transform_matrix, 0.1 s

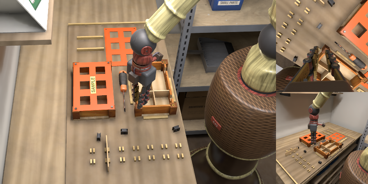R 490 -131 136, -1 0 -100, 31 -95 0, 20. Base. Camera 978 624 1208, -35 -55 -75, -87 48 5
matrix: 0.952 0.306 -0.013 0.490 0.306 -0.952 -0.002 -0.131 -0.013 -0.002 -1.000 0.136; gripper: 0.020
base: 0.000 0.000 0.000

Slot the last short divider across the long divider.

matrix: 0.825 0.564 -0.001 0.543 0.564 -0.825 0.000 -0.109 -0.001 0.000 -1.000 0.132; gripper: 0.019
